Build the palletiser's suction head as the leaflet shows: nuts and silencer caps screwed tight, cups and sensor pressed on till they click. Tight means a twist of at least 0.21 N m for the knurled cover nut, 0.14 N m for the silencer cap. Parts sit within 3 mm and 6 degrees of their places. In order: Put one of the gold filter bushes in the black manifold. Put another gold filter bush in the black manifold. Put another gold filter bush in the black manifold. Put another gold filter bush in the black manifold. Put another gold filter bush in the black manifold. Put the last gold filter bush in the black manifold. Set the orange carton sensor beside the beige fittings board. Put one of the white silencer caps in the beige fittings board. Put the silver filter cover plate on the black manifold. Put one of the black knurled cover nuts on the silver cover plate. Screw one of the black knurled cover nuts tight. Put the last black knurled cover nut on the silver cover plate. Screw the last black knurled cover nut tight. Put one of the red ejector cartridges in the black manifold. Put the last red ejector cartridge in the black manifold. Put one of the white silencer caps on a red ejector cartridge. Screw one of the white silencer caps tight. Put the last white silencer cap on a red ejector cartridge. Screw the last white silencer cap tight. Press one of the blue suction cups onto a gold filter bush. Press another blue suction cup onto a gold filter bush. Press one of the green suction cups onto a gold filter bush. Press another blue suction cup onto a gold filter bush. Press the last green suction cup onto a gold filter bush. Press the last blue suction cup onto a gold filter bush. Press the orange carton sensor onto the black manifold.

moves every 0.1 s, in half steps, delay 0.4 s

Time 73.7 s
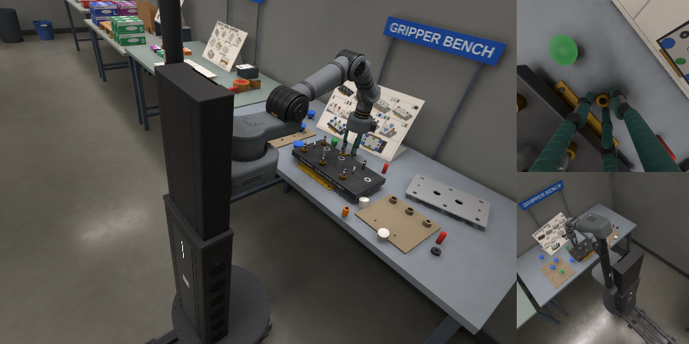C536 R618679545500600500573500568035e582572514

R500490500500500500493
R500472498500500500504
R500454492
R501442480
R502438458
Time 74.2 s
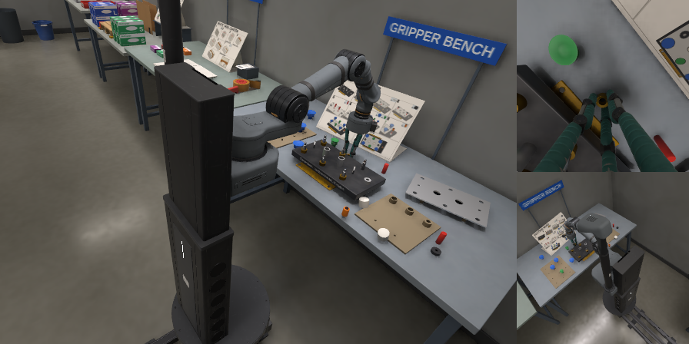C536 R618679545500600500573500568024e582572514

R504440432
R505444416
R505448408
R507450405
R507452407
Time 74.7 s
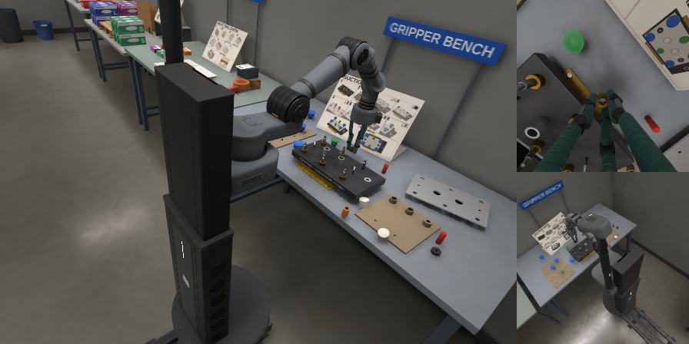C536 R618665538501600501573499568024e580561509

R504460418
R502474434
R502492458
R503508480
R502514494
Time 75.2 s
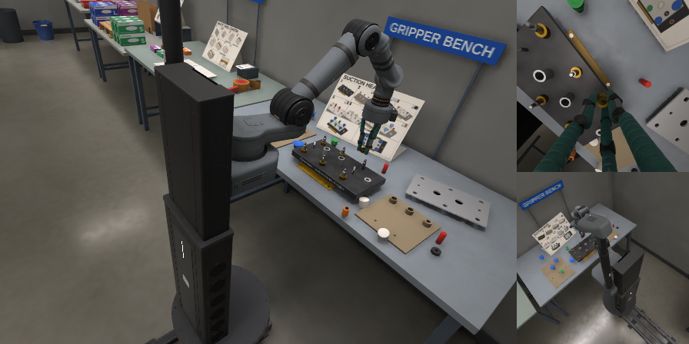C536 R620651514500600501573499568024e578545491

hold
hold
hold
hold
hold
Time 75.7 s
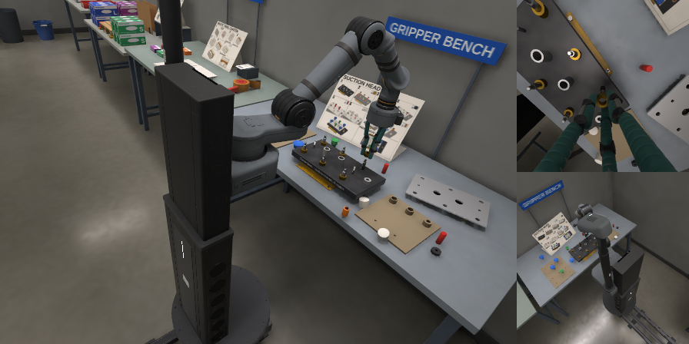C536 R620651506499600500573500568024e579542485

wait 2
R500510500
R500520502
R500522502
R498518500
R498514500
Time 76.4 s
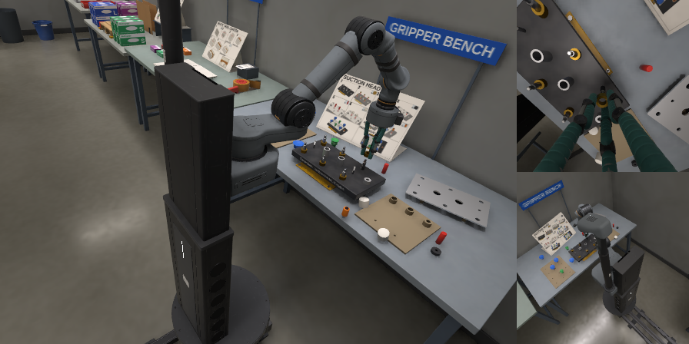C536 R620651506500600500573500568024e579542485

R500510500
R500506500
hold
hold
hold
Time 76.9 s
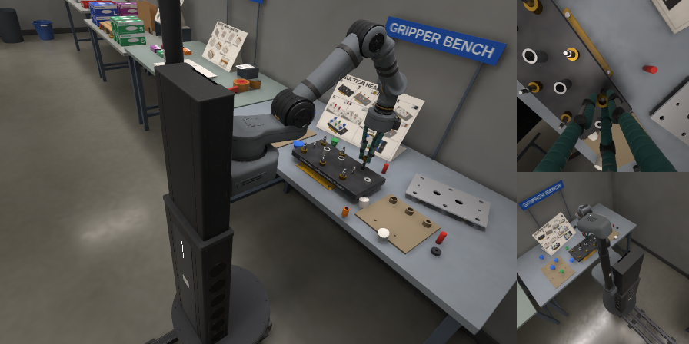C536 R620656506500600500573500568024e580544486

R500512500
R500524500
R500530500
R500534500
R500530500
R500526500
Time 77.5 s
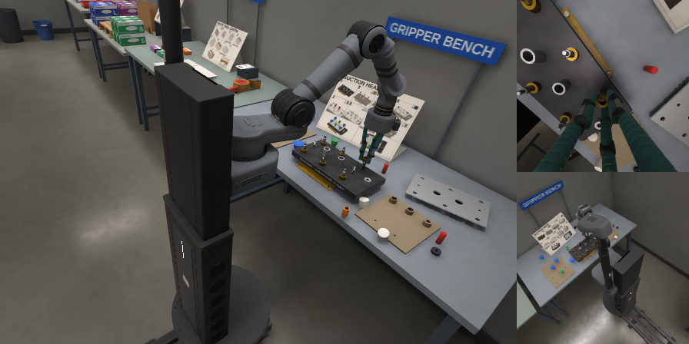C536 R620658506500600500573500568024e581545487

R500520500
R500514498500500500515
R500506500
hold
hold
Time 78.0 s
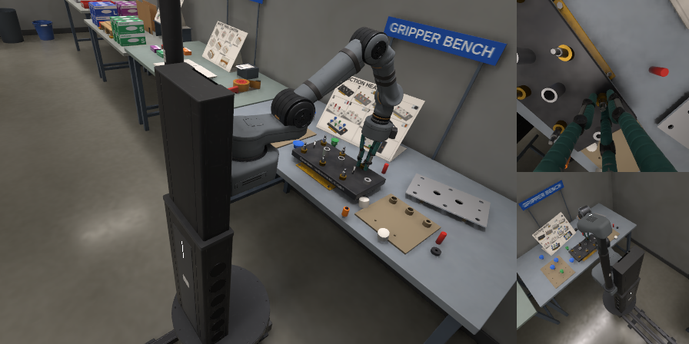C536 R620666506499600500573500568024e585550488

hold
hold
hold
hold
R500500500
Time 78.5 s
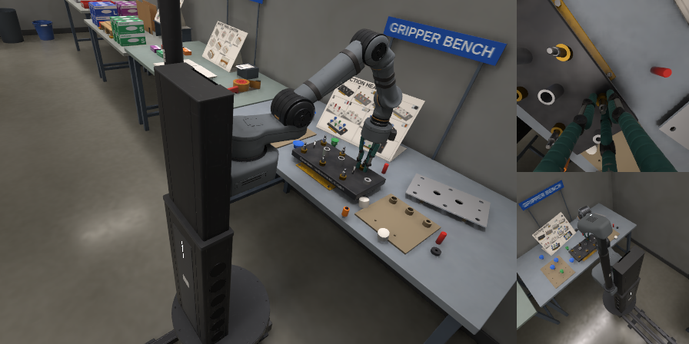C536 R620667506500600500573500568024e585551489

R500484500
R500464498
R502446496
R505438490502506500491
R515452473516536497500
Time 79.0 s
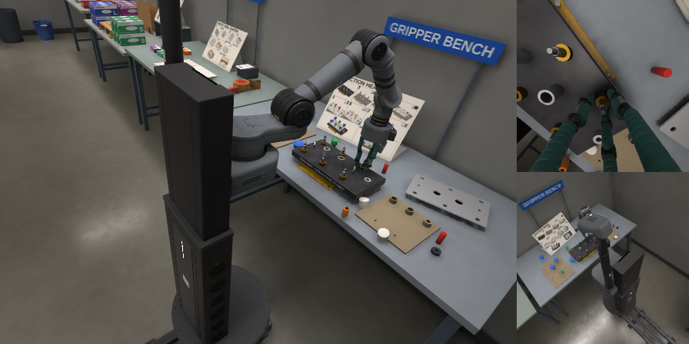C536 R620667506500600500573500568037e585551489

R524476455530568496500
R531492442536582496500
R533500440536584496500
R529504442532576494500
R523504449528566495500
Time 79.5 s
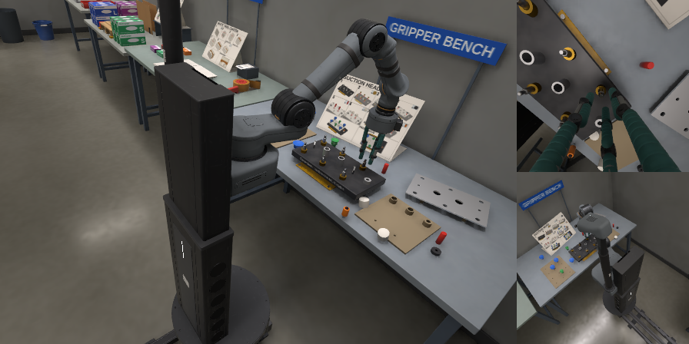C536 R621655503501600505580496559032e580542482

R521504451524560497500
R521506449528562502500
R527506442545570512500
R534506432561576519500
R538504428569578522500
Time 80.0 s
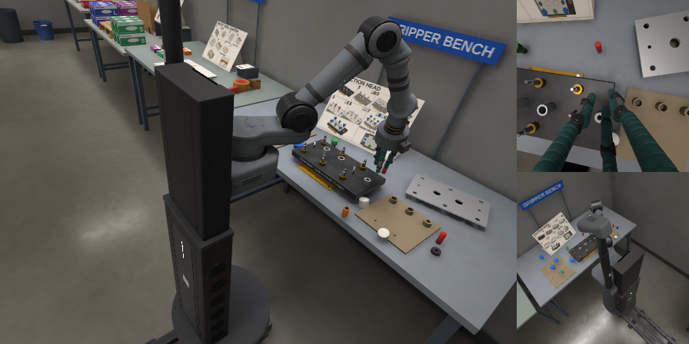C536 R629654489519594530598484488030e581538462

R540502430569580522500
R538502432569578524500
R538502430572574528500
R538502428578562536500
R536502428586550541500
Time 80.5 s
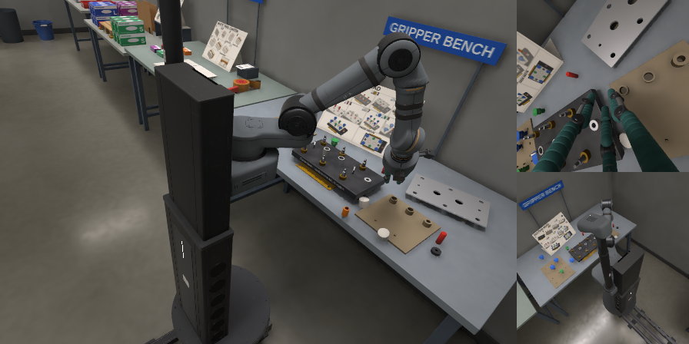C536 R637656472535578551568516428030e588544439

R534502428588544543500
R532502430586542543500
R531508438582538540500
R525516451568532532500
R512532471537518518500
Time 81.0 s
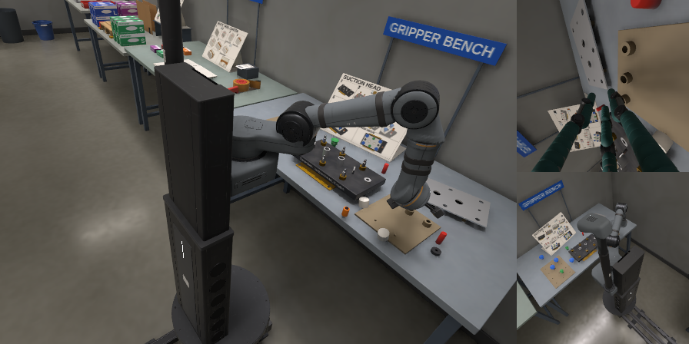C536 R648656452553549569504580440030e593564409

R504540492510506505500
R500532500
R500520500
R500510500
hold
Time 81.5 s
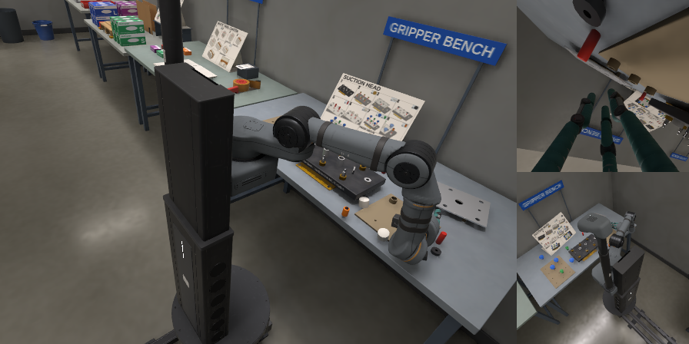C536 R655660436564520574465594504030e592590392

hold
hold
hold
hold
hold
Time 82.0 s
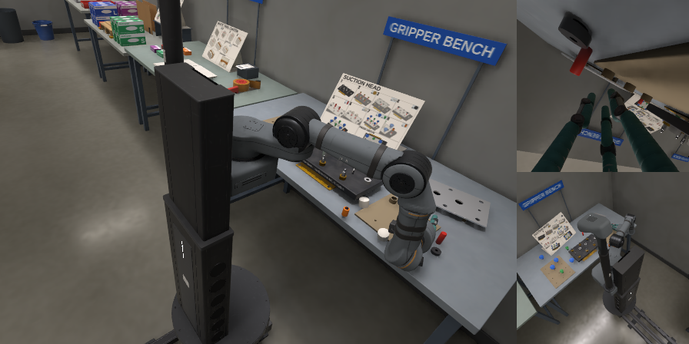C536 R655665436564520574465594504030e592595392

R496486500
R486474499
R458478496
R430488494
R411492491
R405492493
R406492495502496500500
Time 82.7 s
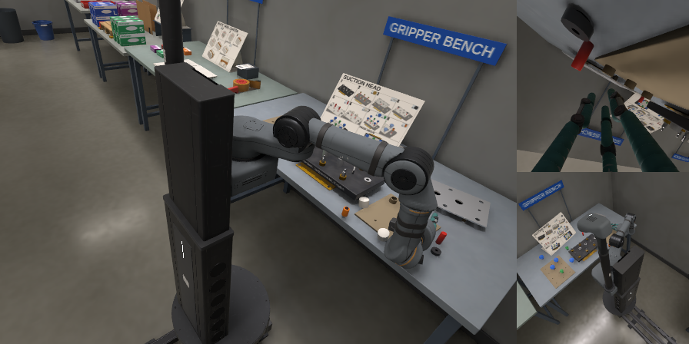C536 R654662436564521574465594504030e592591391

R406494495
R410498495
R420502494
R446514497
R468526500
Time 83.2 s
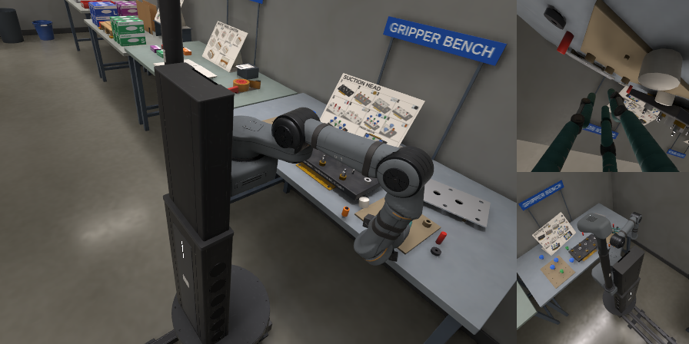C536 R631660434565521573465593504030e583586380

R486528501
R496520500
R500510500
hold
hold
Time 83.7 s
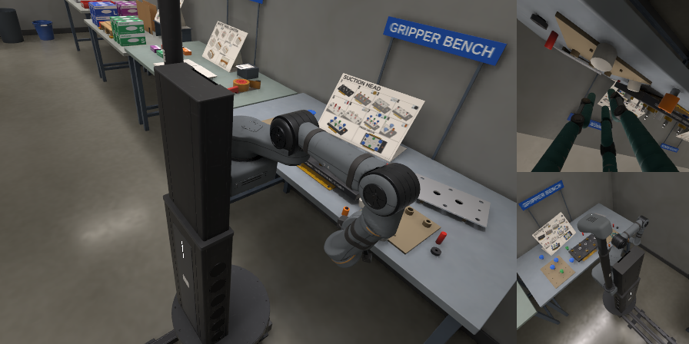C536 R613662433565520574465594505030e572590369

hold
hold
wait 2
R486500505
R472500509
R461498514
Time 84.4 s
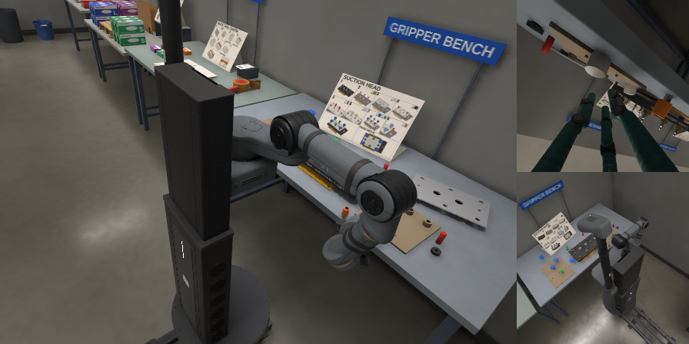C536 R613665433564521574465593504030e572593369

R457498518
R459500516500498500500
R465500514
R477500511
R484500507
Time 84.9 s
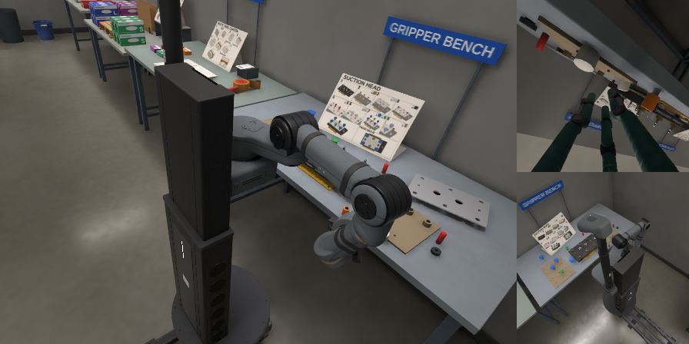C536 R606665435564521574465594504030e568594366

hold
R498500500
hold
hold
hold
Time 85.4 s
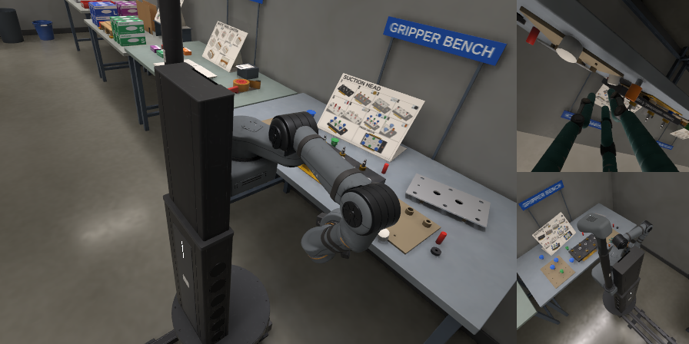C536 R599665438564521574465594504030e562596362

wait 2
R506484502490498495500
R512466501479494487500
R522454501469490482500
R530452502461484478500
R534460504457478474500
R538466504452472471500
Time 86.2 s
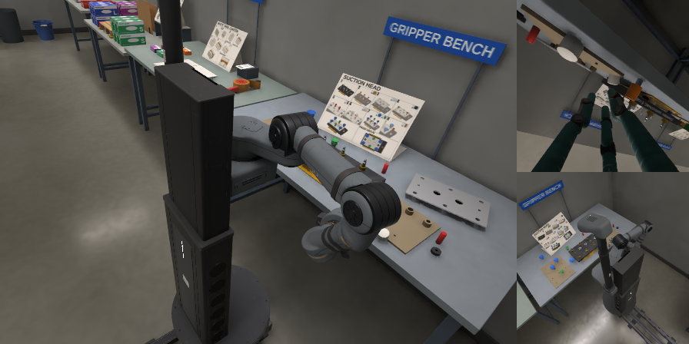C536 R599664438564522574466594501030e563594363

R540472504450472471500
R542472504450472471500
R542472504450472471500
R544474502450472471500
R542476502452472473500
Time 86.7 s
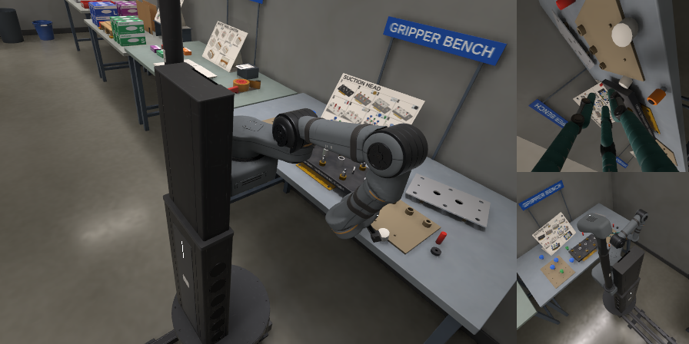C536 R608652439557538573490591460030e571567377

R538476502455474474500
R528482500467482482500
R520488501479488487500
R510494499490494493500
hold
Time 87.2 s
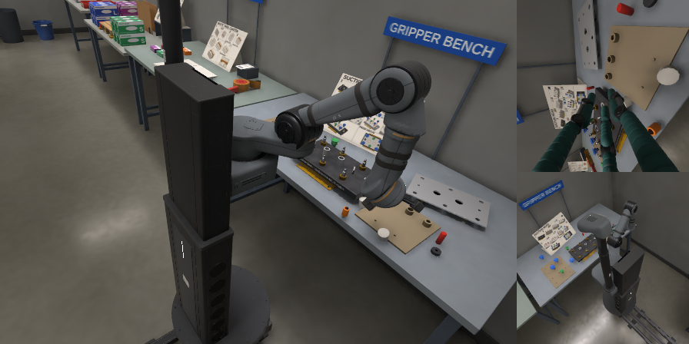C536 R619645440550557565528560425030e573545400

R500500498
hold
R500500500
R500500504500498500500
R497502510496492498500
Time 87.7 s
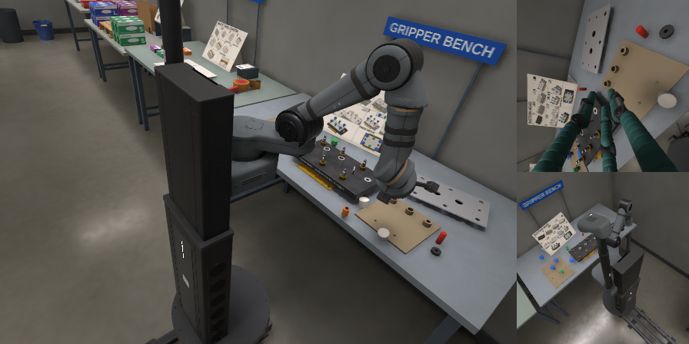C536 R624642440550563559542541419030e572540409

R495504518492486496500
R492504528490478495500
R488506535485470491500
R482510541481464489500e508500538
R478514545479458487500e507502550
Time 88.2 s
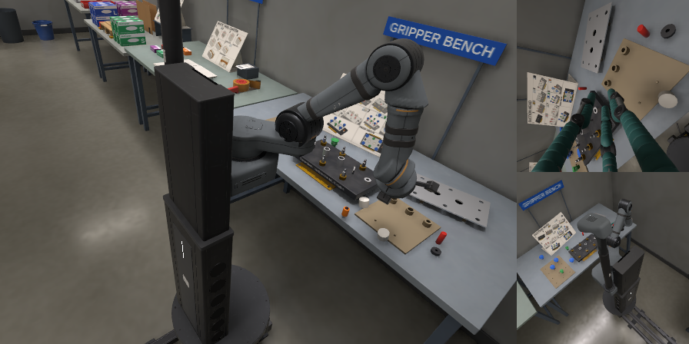C536 R623642441549564560544541420030e572540409

R473516548475450485500e505500556
R466518546473446485500e501498562
R462520540471442484500e498498566
R458522534469438484500e492500573
R455522526469434484500e488498571
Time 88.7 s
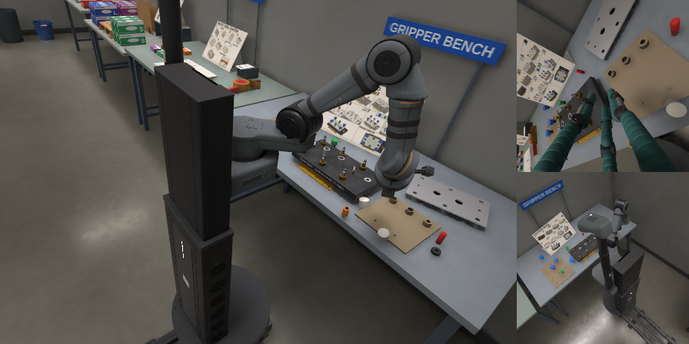C536 R619644451537569562570524433030e574539418

R453520517467432482500e482498569
R454518504467432482500e476500569
R458516496467432484500e472498568
R459514488467432486500e471498562
R465508480467436486500e465498558
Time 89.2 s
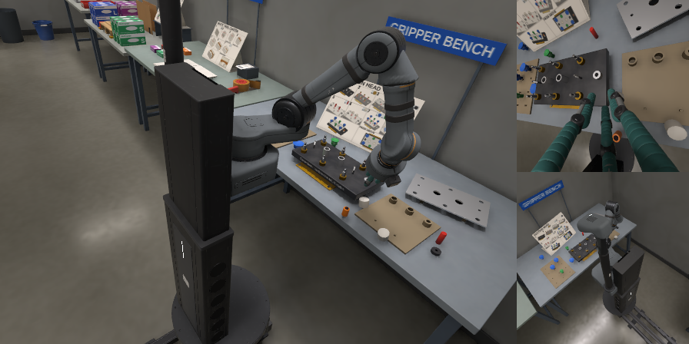C536 R608650461514582556598497479030e573539436

R471504474469440488500e463496552
R474500469471442490500e464500544
R480496469474446491500e464500540
R486494469476452493500e466498536
R488492471478460495500
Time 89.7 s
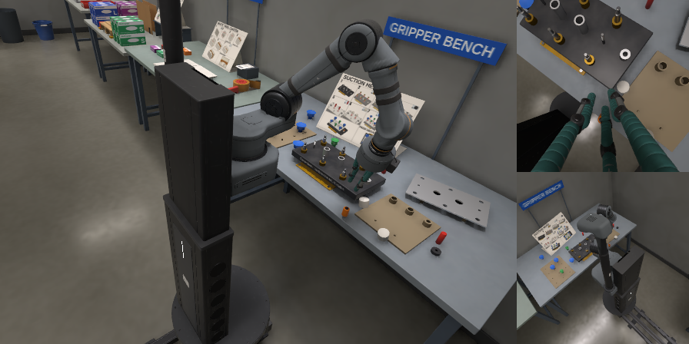C536 R597654460500595533588485545030e565539453

R493492474482468495500
R497494480486476497500
R497494486490482499500
R498496492494488500500
hold
